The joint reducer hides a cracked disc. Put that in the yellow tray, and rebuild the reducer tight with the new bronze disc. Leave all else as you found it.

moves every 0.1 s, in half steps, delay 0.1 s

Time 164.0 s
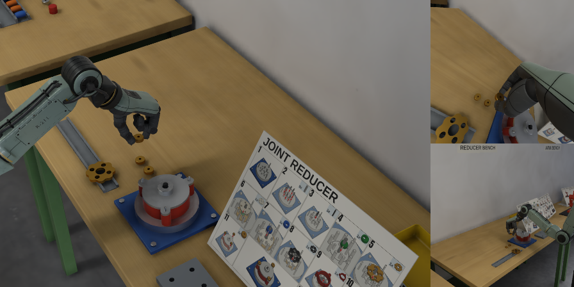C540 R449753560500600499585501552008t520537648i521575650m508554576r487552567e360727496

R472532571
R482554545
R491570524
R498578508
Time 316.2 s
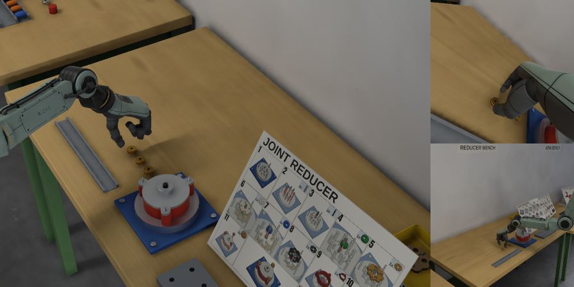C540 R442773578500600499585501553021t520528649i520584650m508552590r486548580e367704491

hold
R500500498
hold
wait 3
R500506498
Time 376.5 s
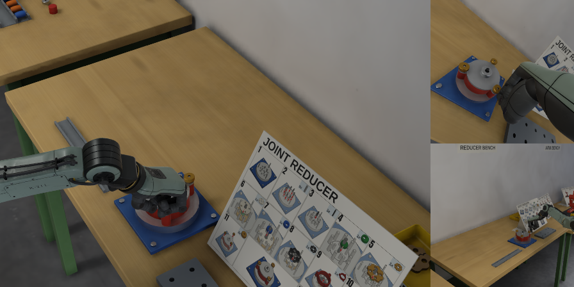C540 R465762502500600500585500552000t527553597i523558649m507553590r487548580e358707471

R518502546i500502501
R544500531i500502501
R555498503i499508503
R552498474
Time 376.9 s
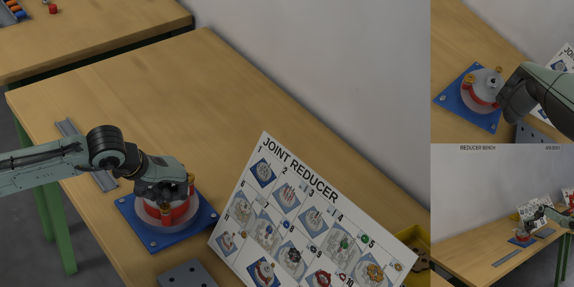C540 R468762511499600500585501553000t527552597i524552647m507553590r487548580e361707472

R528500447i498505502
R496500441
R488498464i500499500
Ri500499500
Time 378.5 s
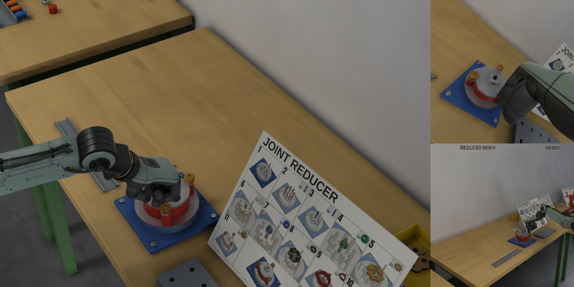C540 R463761510500600499585501553000t527553597i523557649m507553590r487548580e356707471

R498470500
R500472498
R502478500i500499500
R501482502i500498500
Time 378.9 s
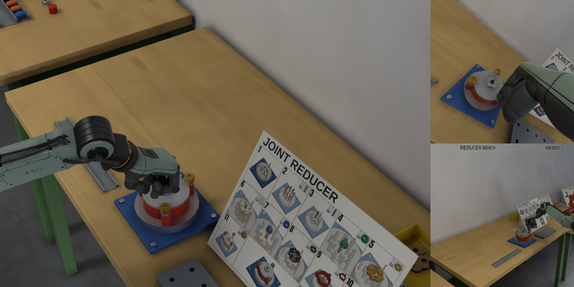C540 R463755510500600500585500553000t527553597i523558649m507553590r487548580e356707471

R500490500i500499500
R498496500
Ri500501500
R500500500
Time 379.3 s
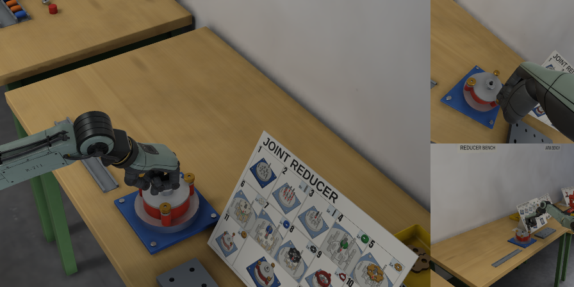C540 R463753510500600500585500553000t527553597i523558649m507553590r487548580e357707471

hold
Ri500502501
hold
R500500502i500501500
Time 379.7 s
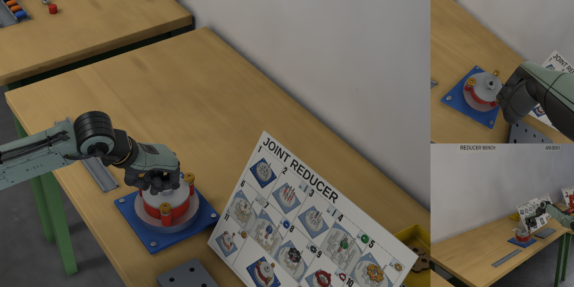C540 R463753510500600500585500553000t527553597i524557649m507553590r487548580e357707471

hold
hold
Ri499502501
hold
hold
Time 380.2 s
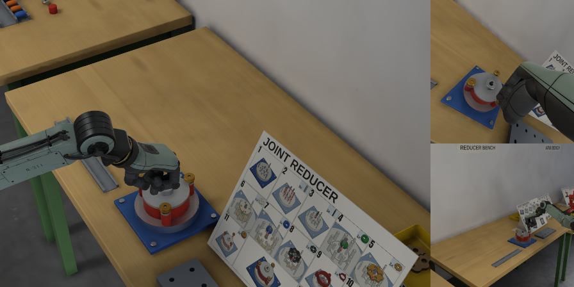C540 R463753510500600500585500553000t527552597i523557649m507553590r487548580e357707471

Rt500501508i499511503m500499505
Rt498493532i499528506m499505526
Rt495465550i501548504m499532550
Rt493438539i505549499m500561550
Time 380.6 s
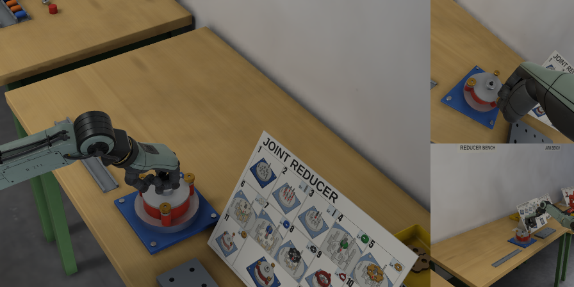C540 R463753510500600500585500553000t526553609i522569652m507552600r487548580e357707471

Rt495446517i504533496m502563529
Rt498469500i503521495m502537507
Rt500489498i505511498m501517500
Rt500496499
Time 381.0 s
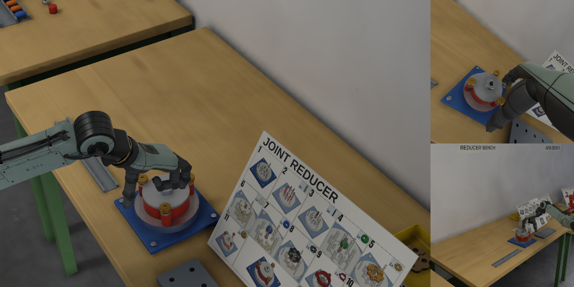C540 R463753510500600500585500553113t520490648i527623650m508621650r487548580e357707471

hold
Rt500505501i500498501m500498500
R500500500500492500500t500509501i500496500m500494500
R502500499500482500500t500511501i500493500m500491500
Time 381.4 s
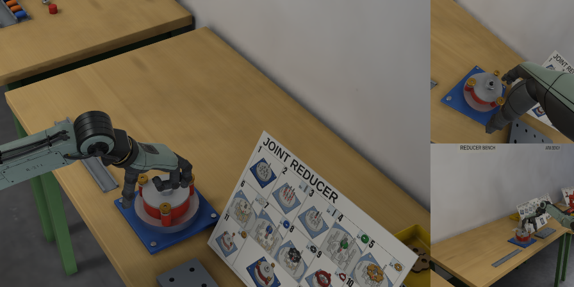C540 R463753510500600499584500554114t520491648i531623650m508624650r487548580e357707471

R507502498500466500500t500511500i500491500m500490500
R509504496500450500500t500510500i500491500m500489500
R512504495500440500500t500510500i500490500m500489500
R510504494501436502500t500510500i500490500m500489500
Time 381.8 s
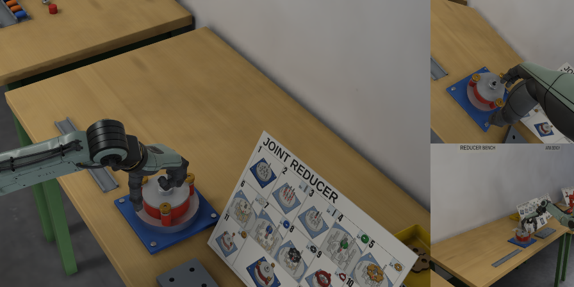C540 R464754510500600499564501577087t520505649i531611650m508610650r487548580e363707472

R510504494501432502500t500511500i500490500m500490500
R512504493500426500500t500510500i500490500m500490500
R514504493500422500500t500509500i500490500m500489500
R512502495500428502500t500509500i500489500m500489500
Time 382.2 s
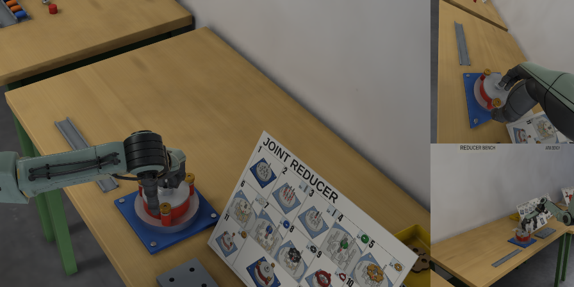C540 R467755508501600499515500599061t520518649i531598650m508597650r487548580e379704472

R509502496500440502500t500509500i500489500m500489500
R507502498500458502500t500508500i500495500m500495500
R502500499500474502500t500502500i500495500m500496500
R500500498i500499500
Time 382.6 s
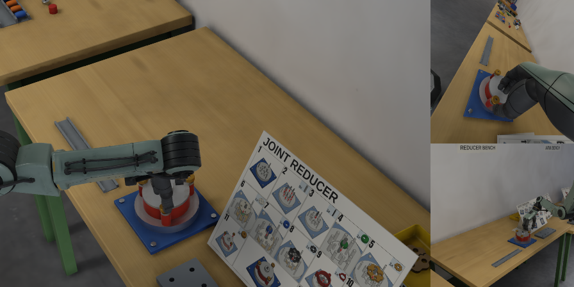C540 R469755507501600500474500597039t520528649i531587650m508586650r487548580e395698473

R500500498500498500500t500503499i500496499m500496499r500500499
Rt500502500i500498500m500499500r500501500
Rt500504499i500498500m500498499r500500499
Rt499500500i500501500m500501500r500500501
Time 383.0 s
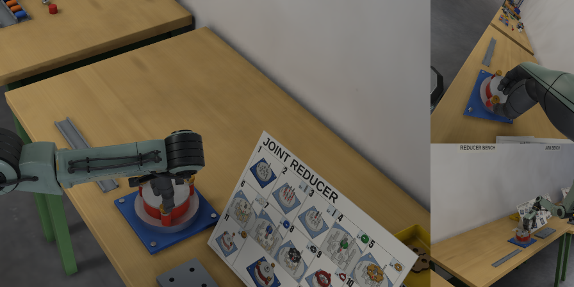C540 R469755507500600500471500596034t520530649i531583650m508582650r487549579e397697473

Ri501500500
Ri500500501
Rt500499500i500499500
R500502500
R500512502
R501524502
R502528500
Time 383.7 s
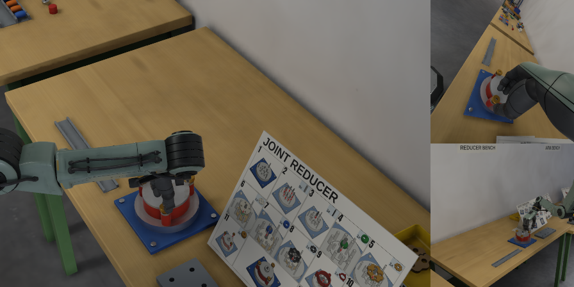C540 R469756507500600500472500596035t519529648i531583650m508583649r487548580e397697473

R500528500
R500518500
hold
hold
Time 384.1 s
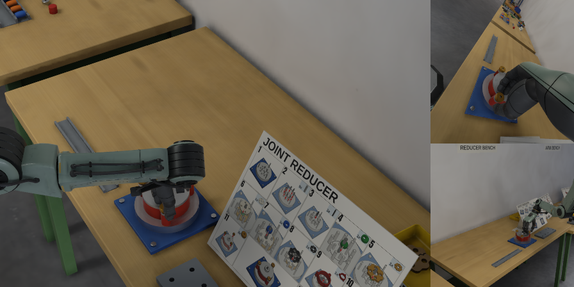C540 R469762508500600500471500596035t519529648i531583650m508583649r487548580e397696473

Rt500501500m500499500
Rt500504500i500496500m500496500
Rt500508500i500493500m500493500
Rt500510500i500490500m500490500
Rm500493500
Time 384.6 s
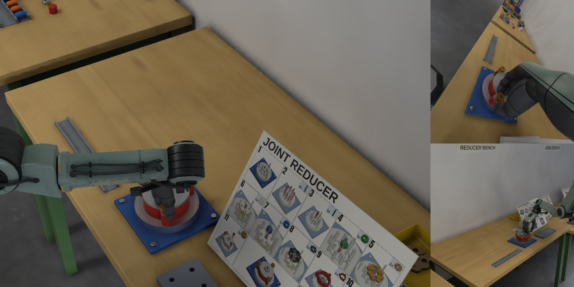C540 R469762507500600500472500596027t519533648i531579650m508579649r487548580e397696473

Rt501509497i499496498m500497498r500500498
Rt503526490i498489495m499490494r500500496
Rt505541481i497481492m499482491
Rt506541480i497480492m499482491r500500496
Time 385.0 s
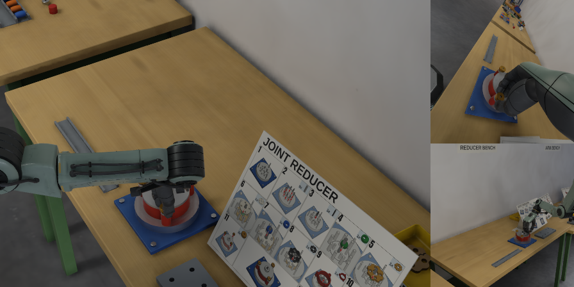C540 R469762507500600500472500596017t519538648i531575649m508574649r487548578e397696473

Rt506541480i496478491m499481491r500500497
Ri496477491m499483492r500500497
Rr500500497
Rr500501497
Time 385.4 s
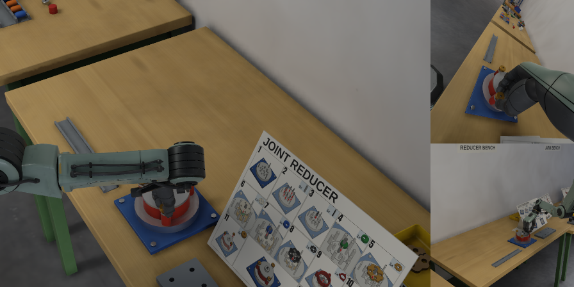C540 R469762507500600500472500596013t519540647i532574649m507571648r487548574e397696473

Rm500485493r500501497
R498498501500504500500
R495498503498534500500i494478491r500501497
R495498503498568500500
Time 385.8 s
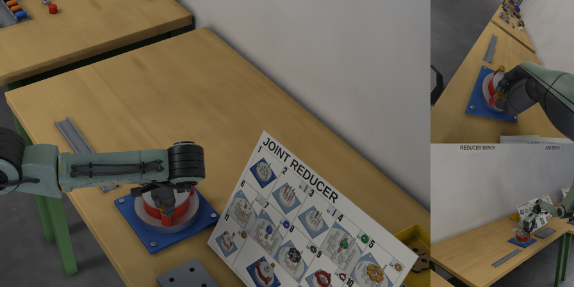C540 R469762507500600500473500596012t519541647i533573649m507570648r487549570e397697473

R498498501500582500500
R498498501500584500500t509541480r500502499
R497498503500580498500
R499498504500574498500
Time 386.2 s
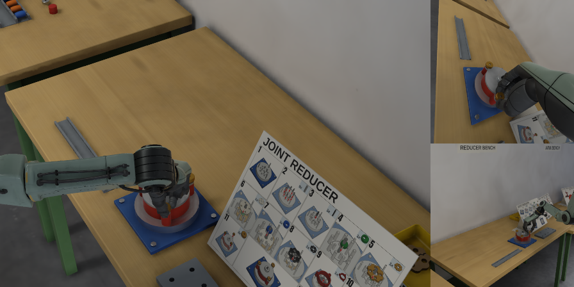C540 R469762507499600499529501596012t517541647i533573649m507571648r487551568e380703472

R499498504500570498500
R499498504500564498500
R501498504500558498500
R501498504500556498500
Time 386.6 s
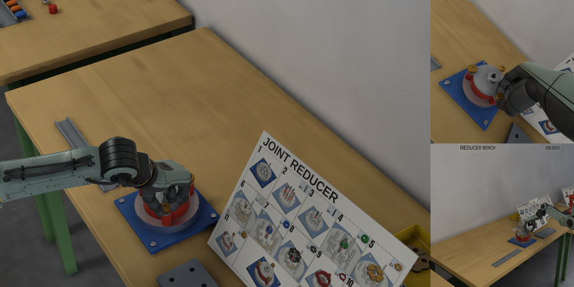C540 R468762507499600500574501567012t517541647i533573649m507571648r487552567e365706472

R501498504499554498500
R503498505498552500500
R503498503500552500500
R503498503500552498500t512541479i494479491
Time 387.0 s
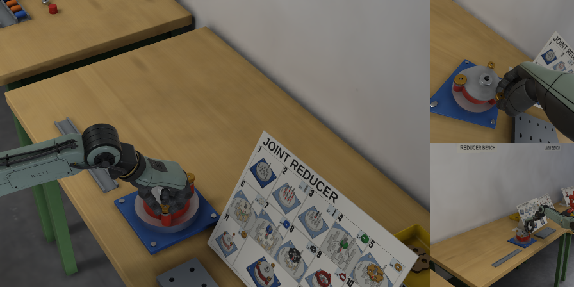C540 R468762507499600499595501532012t516541647i533572649m507571648r487552567e359707472

R503498503499552498500
R503498503500552500500
R504498501500554500500
R504498501498558500500
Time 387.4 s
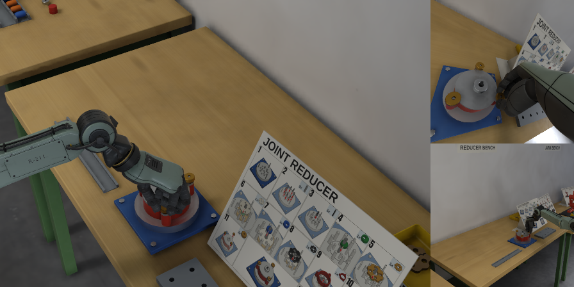C540 R468762508499600500600501493013t518540647i530573649m507571648r487552567e358707473

R504498501498562500500
R504498501500566500500
R504498501500570500500
R504498501498566500500
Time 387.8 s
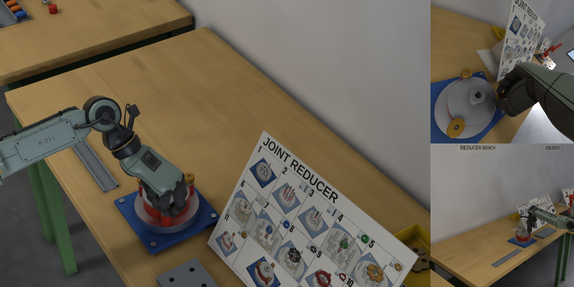C540 R468762508500600501586501449013t517540647i530573649m507571648r487552567e365706477

R504498499498540501500
R504498499500514502500
hold
Rt514541479
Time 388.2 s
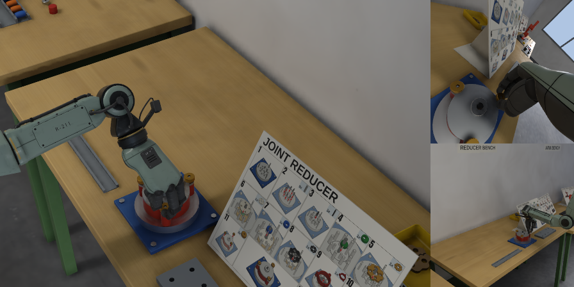C540 R468762508500600500567500426013t515541647i530573649m507572648r487552567e372705483

Rt511530488i498484494m500488495
R503498497t503509498i499495499m500496499
Rt500499500i500501500m500501500
Ri499501500
Ri499501500m500501500
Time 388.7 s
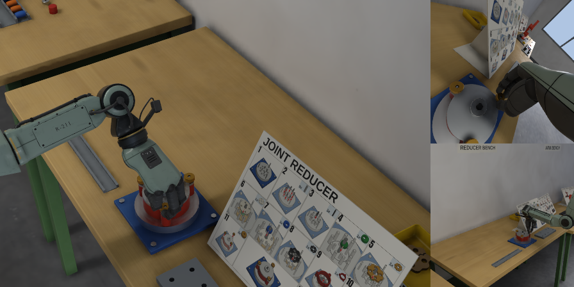C540 R468762508499600500567500426015t515538648i531573649m507572649r487552567e372705483

Rt501501499i499501500m500501500
Rt501499499i500504500m500504500
Rt503494500i500509500m500508501r500498504
R500500498t504492501i500509500m501507501r500498506
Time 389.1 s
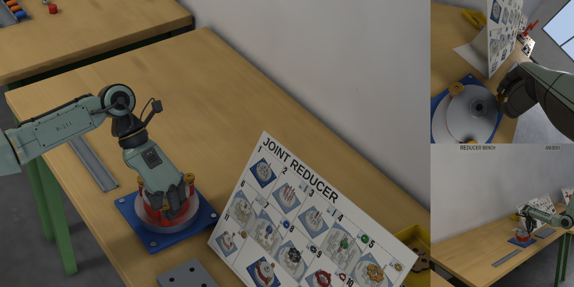C540 R469762508499600500566501425022t515535647i530577649m507576649r487552567e372704483

Rt504494501i500504500r500499506
R500500500500492500500t502497501i500502501m501503501r500499507
R500500502500466500500t501498500m500503500r500499506
R498500501500440500500t500499500m500503500r500499505
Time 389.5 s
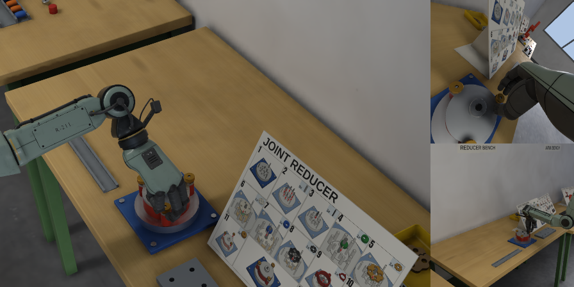C540 R469762508499600500571501429036t519528648i530584650m508582650r487549576e371705482

R496500499500430500500r500499502
R499498498502434499500
R500500498502440499500
R500500500500442498500
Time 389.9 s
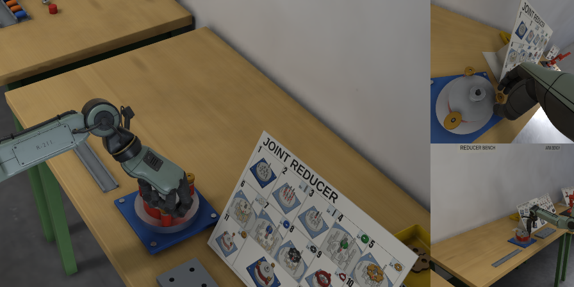C540 R468762508499600500594501467038t519528648i530585650m508585650r487548579e362707476

R500500500500444498500
R498500500502446499500
R500498500502448499500
R500500500502448500500i501499499
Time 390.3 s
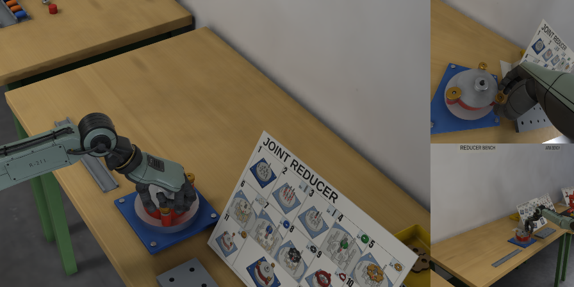C540 R469762508500600500599500514039t519528648i530586651m508585650r487548579e358707472

R500502500500448500500
R500500500500448500500
R500500498502448500500
R500500498502458500500t500502500i500498500m500497500
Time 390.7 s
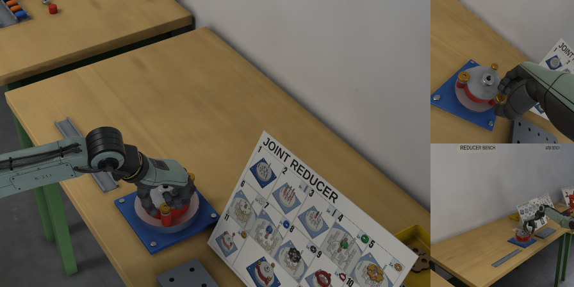C540 R468762508500600499588501548038t519527648i531585650m508585650r487548579e360707472

R500500498500480500500t500506500i500494500m500494500
Rt500509500i500491500m500491500
Rt500510500i500490500m500490500
Rt500510500i500490500m500495500
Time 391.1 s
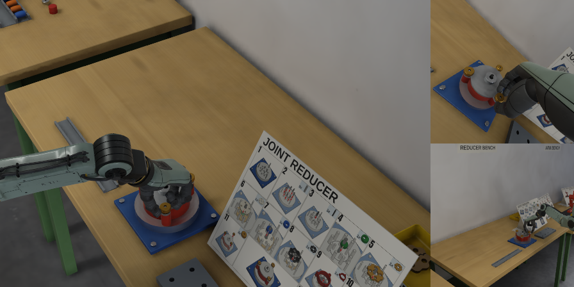C540 R469762508500600499577500564023t519535648i531577650m508577650r487548579e363707472

R500500500t500498500i500499500m500495500
Rt501505499i499497499m500497499
Rt503523492i498489496m499489495r500500498
Rt505539483i497480492m499483491r500500496
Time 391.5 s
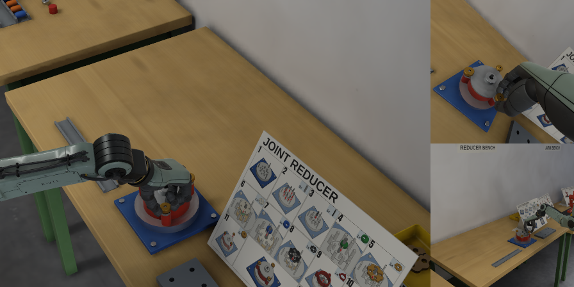C540 R469762508500600500577500564017t519537649i531574650m508572650r487548579e363707472

Rt505536484i497482493m499485492
Rt505532487i497484494m499486493r500500496
R502498500500510500500t506537483i496480492m499483491r500500497
R502498500500532500500t507541480i496478491m499481490r500500497
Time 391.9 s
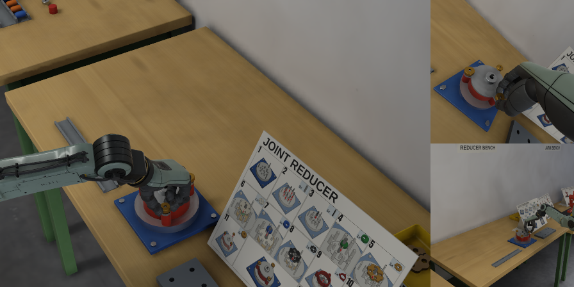C540 R468762507500600500578500563014t519539648i532573650m507571649r487548574e363707472

R500500500500548500500r500501497
R500500502500552500500r500501497
R502500500500552500500i495480491r500501497
R501498502500552500500t512538482m501483492r500501497
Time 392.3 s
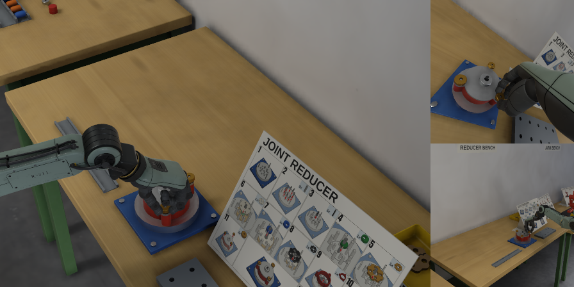C540 R468762507499600500595501533010t514541647i533572649m506569648r487549570e359707472

R501498504498552500500t512537483m501487494
R501498504498554500500t514534484i494481492m500488494r500502499
R501498504498556500500t515533485i494483493
R501498504498556500500t517532486m499488494
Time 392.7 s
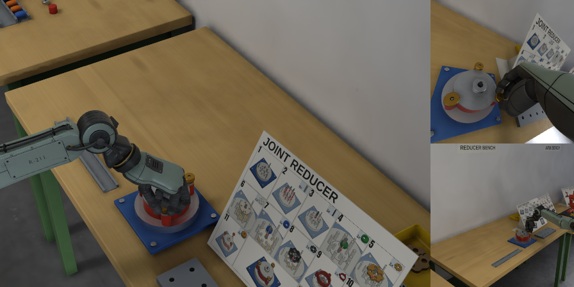C540 R468762507500600500600500493009t510542646i532571649m507569648r487551568e358707473

R501498502500558502500t519531487
R501498502500562502500t520532487
R501498502500568502500
R501498502500572502500t522532486
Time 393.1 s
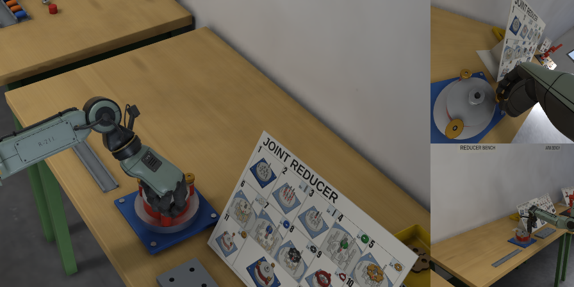C540 R468762508500600501587500450010t509541646i531572649m507569648r487552568e363706476

R501498502498556501500
R504496507500526500500t513530488i497484494
Ri497482493m500497498
hold
